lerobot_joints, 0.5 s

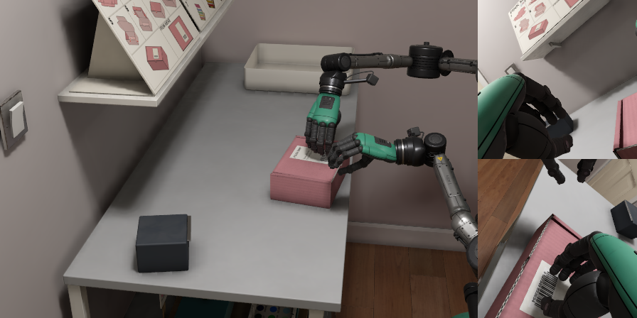R joints 94 37 -73 85 102 -70 -36, 574 -53 902, 1 0 -100, 17 99 0, 29, tips 15 25 125, 21 69 126, 4 69 125, -12 70 121, -27 72 109. L joints 51 47 -56 138 -21 -83 71, 541 124 943, 74 7 -67, -67 -6 -74, 20, tips 15 -29 125, 21 -64 125, 5 -64 125, -13 -64 121, -28 -67 109. Torso joints 162. Base. Camera 498 1596 1706, 17 -88 -45, -98 -18 -2
{"right_j1.pos": 94.1, "right_j2.pos": 36.7, "right_j3.pos": -72.7, "right_j4.pos": 85.2, "right_j5.pos": 101.9, "right_j6.pos": -69.6, "right_j7.pos": -35.9, "right_grip.pos": 30, "right_thumb_x.pos": 14.9, "right_thumb_y.pos": 24.6, "right_thumb_z.pos": 124.7, "right_index_x.pos": 20.7, "right_index_y.pos": 68.8, "right_index_z.pos": 125.6, "right_middle_x.pos": 4.4, "right_middle_y.pos": 68.9, "right_middle_z.pos": 125.4, "right_ring_x.pos": -12.3, "right_ring_y.pos": 70.1, "right_ring_z.pos": 121.3, "right_little_x.pos": -27.3, "right_little_y.pos": 72.2, "right_little_z.pos": 109.5, "left_j1.pos": 50.8, "left_j2.pos": 47.2, "left_j3.pos": -55.6, "left_j4.pos": 137.9, "left_j5.pos": -21.5, "left_j6.pos": -82.6, "left_j7.pos": 71.2, "left_grip.pos": 21, "left_thumb_x.pos": 15.1, "left_thumb_y.pos": -29.1, "left_thumb_z.pos": 124.6, "left_index_x.pos": 20.7, "left_index_y.pos": -64.4, "left_index_z.pos": 125.0, "left_middle_x.pos": 4.5, "left_middle_y.pos": -64.1, "left_middle_z.pos": 125.3, "left_ring_x.pos": -12.7, "left_ring_y.pos": -64.5, "left_ring_z.pos": 121.3, "left_little_x.pos": -27.8, "left_little_y.pos": -66.6, "left_little_z.pos": 109.1, "t1.pos": 162.0, "forward.pos": 0.0, "left.pos": 0.0, "turn_left.pos": 0.0}

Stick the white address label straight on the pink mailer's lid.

{"right_j1.pos": 92.1, "right_j2.pos": 37.6, "right_j3.pos": -73.1, "right_j4.pos": 87.3, "right_j5.pos": 100.7, "right_j6.pos": -67.9, "right_j7.pos": -35.5, "right_grip.pos": 30, "right_thumb_x.pos": 15.0, "right_thumb_y.pos": 24.6, "right_thumb_z.pos": 124.8, "right_index_x.pos": 20.7, "right_index_y.pos": 68.5, "right_index_z.pos": 125.7, "right_middle_x.pos": 4.4, "right_middle_y.pos": 68.3, "right_middle_z.pos": 125.0, "right_ring_x.pos": -12.3, "right_ring_y.pos": 69.4, "right_ring_z.pos": 121.3, "right_little_x.pos": -28.2, "right_little_y.pos": 72.2, "right_little_z.pos": 109.5, "left_j1.pos": 50.8, "left_j2.pos": 47.1, "left_j3.pos": -55.7, "left_j4.pos": 137.7, "left_j5.pos": -21.4, "left_j6.pos": -82.6, "left_j7.pos": 71.2, "left_grip.pos": 22, "left_thumb_x.pos": 15.0, "left_thumb_y.pos": -29.1, "left_thumb_z.pos": 124.6, "left_index_x.pos": 20.7, "left_index_y.pos": -64.5, "left_index_z.pos": 124.9, "left_middle_x.pos": 4.6, "left_middle_y.pos": -63.8, "left_middle_z.pos": 125.3, "left_ring_x.pos": -12.7, "left_ring_y.pos": -64.3, "left_ring_z.pos": 122.0, "left_little_x.pos": -27.8, "left_little_y.pos": -66.7, "left_little_z.pos": 109.1, "t1.pos": 161.8, "forward.pos": -0.1, "left.pos": 0.0, "turn_left.pos": 0.0}
